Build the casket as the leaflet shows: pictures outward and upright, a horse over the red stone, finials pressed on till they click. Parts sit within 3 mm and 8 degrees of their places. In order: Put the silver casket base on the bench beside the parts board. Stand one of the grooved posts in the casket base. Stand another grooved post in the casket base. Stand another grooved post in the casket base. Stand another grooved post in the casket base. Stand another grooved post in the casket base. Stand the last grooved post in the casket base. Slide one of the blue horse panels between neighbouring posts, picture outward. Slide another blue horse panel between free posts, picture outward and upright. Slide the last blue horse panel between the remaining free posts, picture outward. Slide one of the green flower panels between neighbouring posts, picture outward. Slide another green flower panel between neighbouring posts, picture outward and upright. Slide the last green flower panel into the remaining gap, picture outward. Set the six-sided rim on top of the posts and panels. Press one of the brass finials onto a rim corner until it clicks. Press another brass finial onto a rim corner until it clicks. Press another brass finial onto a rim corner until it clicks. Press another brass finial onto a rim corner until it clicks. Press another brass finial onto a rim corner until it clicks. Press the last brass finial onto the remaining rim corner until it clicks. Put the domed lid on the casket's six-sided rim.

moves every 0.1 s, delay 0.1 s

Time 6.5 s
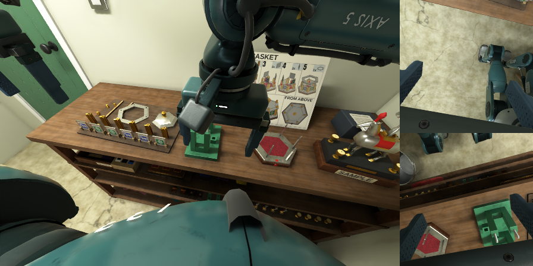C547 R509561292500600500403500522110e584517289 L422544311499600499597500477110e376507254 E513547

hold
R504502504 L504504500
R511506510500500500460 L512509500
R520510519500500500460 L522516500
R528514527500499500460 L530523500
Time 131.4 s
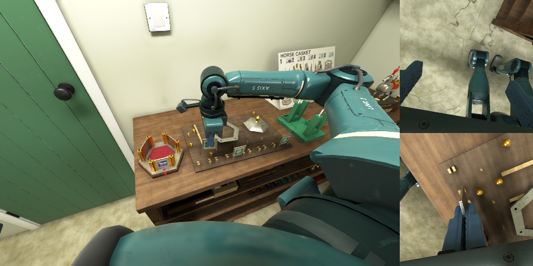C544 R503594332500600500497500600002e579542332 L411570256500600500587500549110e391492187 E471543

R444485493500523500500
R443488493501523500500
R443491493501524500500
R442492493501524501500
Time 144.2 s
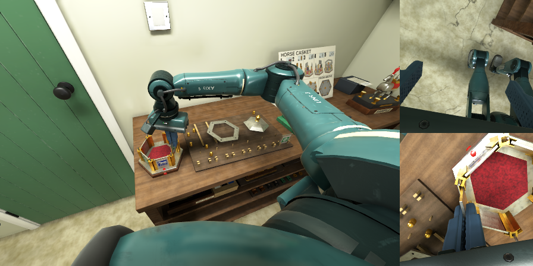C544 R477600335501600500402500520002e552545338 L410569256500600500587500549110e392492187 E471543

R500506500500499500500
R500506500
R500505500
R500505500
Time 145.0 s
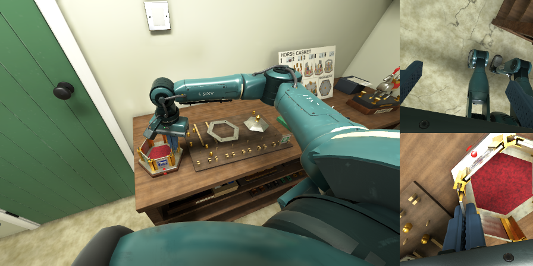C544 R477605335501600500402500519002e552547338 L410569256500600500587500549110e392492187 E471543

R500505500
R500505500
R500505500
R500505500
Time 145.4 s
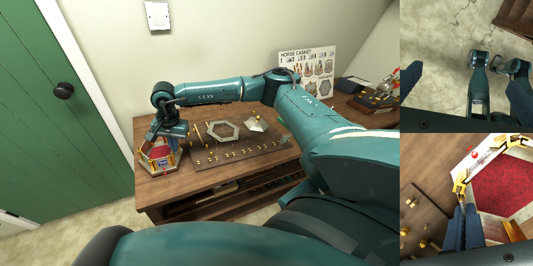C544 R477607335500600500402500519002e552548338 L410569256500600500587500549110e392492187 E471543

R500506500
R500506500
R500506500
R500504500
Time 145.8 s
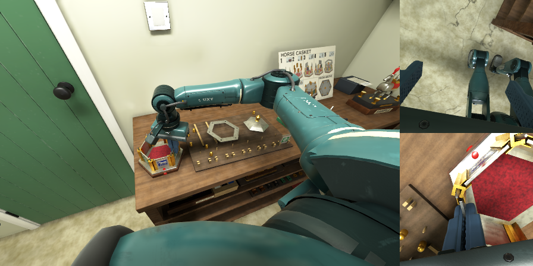C544 R477609335500600500402500519002e552549338 L410569256500600500587500549110e392492187 E471543

hold
hold
R500501500500500500516
hold
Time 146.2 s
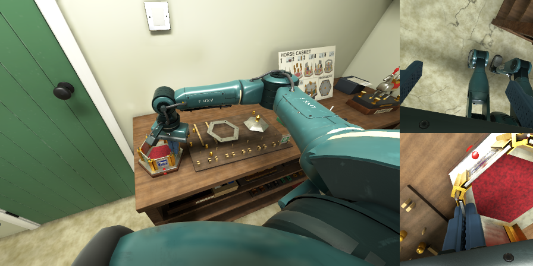C544 R477610335501600500402500519008e552549338 L410569256500600500587500549110e392492187 E471543

hold
hold
R500494500
R500484500
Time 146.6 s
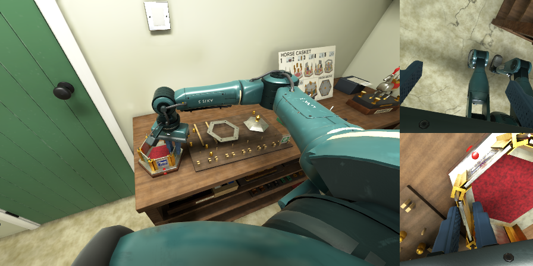C544 R477609335501600500402500519018e552549338 L410569256500600500587500549110e392492187 E471543

R502473500
R505466500500502500500
R518467503500505500500
R537477507500510500500
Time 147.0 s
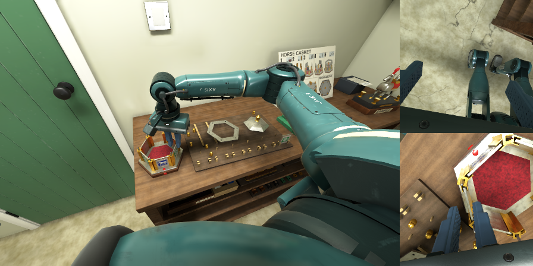C544 R480597336500600501403500522018e556543338 L411569256500600500587500549110e392492187 E471543

R553488509500514500500
R559494510500516500500e558495486
R560498510500517500500
R560501510499517500500
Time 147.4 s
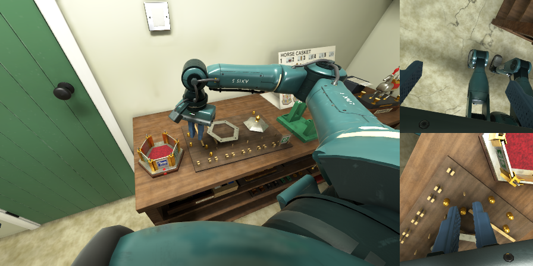C544 R507594340500600501411499546018e579542332 L410570256500600500587500549110e391492187 E471543

R560503510499517500500
R560503511500517500500
R560504510500516499500
R560504510500516499500
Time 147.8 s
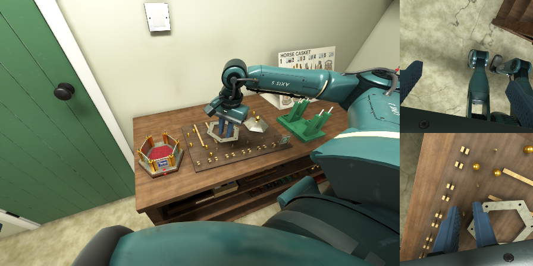C544 R532596344500600500425500566018e600543318 L410570256500600500587500549110e391492187 E471543

R560504510500517500500
R560505510500517500500
R560506510500516500500
R560506511500516499500
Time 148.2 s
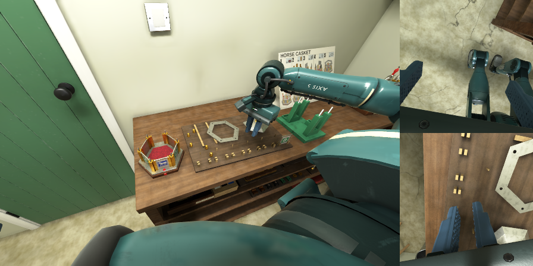C544 R554597348499600501441499581018e614542301 L410570256500600500587500549110e391492187 E471543

R560507510499517499500
R559508510500517500500e514499472
R555509509500515500500e512500476
R548510508500513500500e508501483
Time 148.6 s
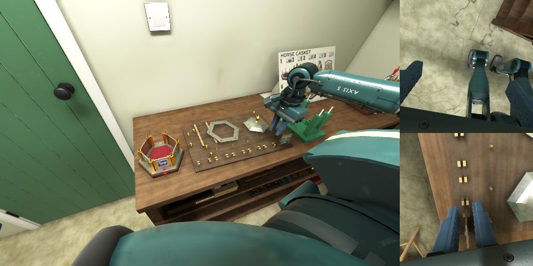C544 R579600352499600500461500592018e620541289 L411569256500600500587500549110e391492187 E471543

R536510507500510499500
R525511504500507499500
R514508502
R506504501
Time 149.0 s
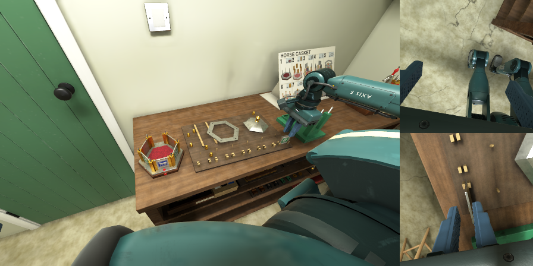C544 R590605354499600500472500596018e621541286 L410570256500600500587500549110e391492187 E471543

R501501501501501500500
hold
R500500500500500500500
R499502501
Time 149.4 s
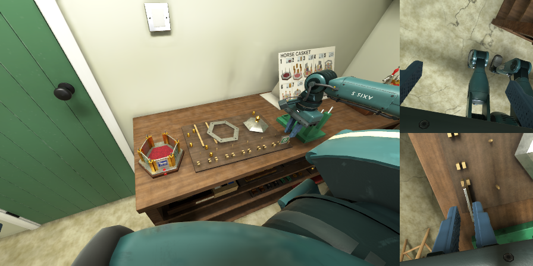C544 R591605355499600500472499596018e621541286 L411570256500600500587500549110e391492187 E471543

R498505503499499499500
R498510504
R499514503
R499516501
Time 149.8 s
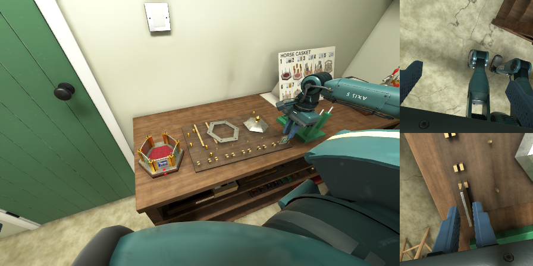C544 R590610356500600499471501596018e620541288 L411570256500600500587500549110e391492187 E471543

R500515500
R500511500
hold
R500501500
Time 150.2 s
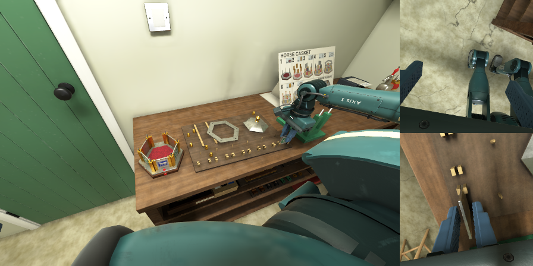C544 R590614356500600499472501596018e620541289 L411570256500600500587500549110e391492187 E471543

hold
R500500500500500500482
hold
hold
hold
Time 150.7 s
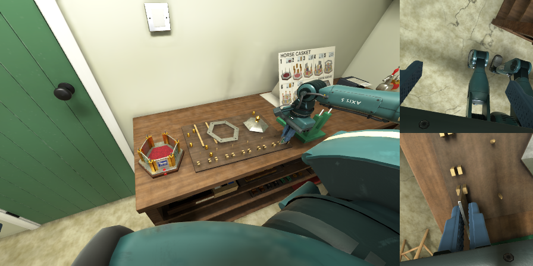C544 R590614356500600499472501596003e620541289 L411570256500600500587500549110e391492187 E471543

hold
hold
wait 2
R500490500
R498480500501501500500
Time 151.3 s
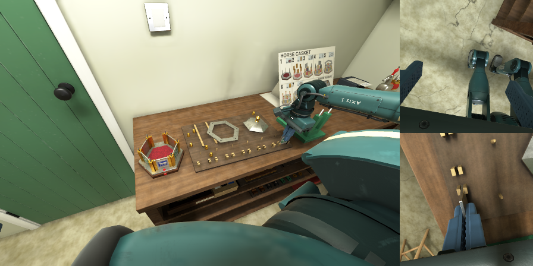C544 R590612356500600499471501596002e620541289 L410570256500600500587500549110e391492187 E471543

R487474500501508500500
R474475500500517500500
R462479499500526500500
R454483499500531500500
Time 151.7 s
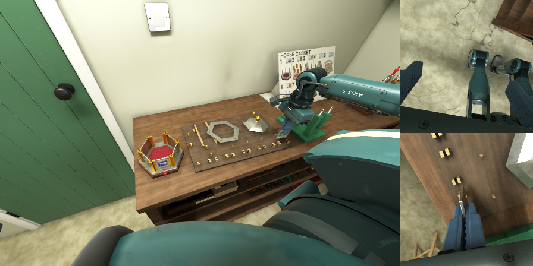C544 R580602356500600500493500600002e619541291 L411570256500600500587500549110e391492187 E471543

R450486498500534500500
R448488499500535501500
R448489499500535501500
R448491498500535500500
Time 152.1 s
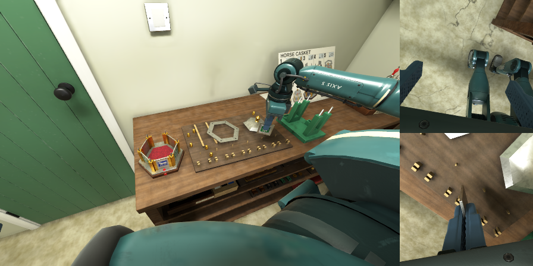C544 R559597355500600500542500591002e613542302 L411570256500600500587500549110e391492187 E471543

R448492498500535500500
R448492499500535501500e475499532
R449492499500535501500e472497531
R449493499500536500500e469497531
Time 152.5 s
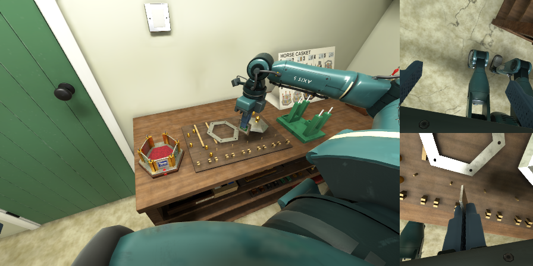C544 R537594354499600500580501559002e602543316 L410570256500600500587500549110e391492187 E471543

R449494499500535500500e466499530
R448493499501535500500e463498526
R449493498501535501500e460497525
R449494498501535501500e458497523
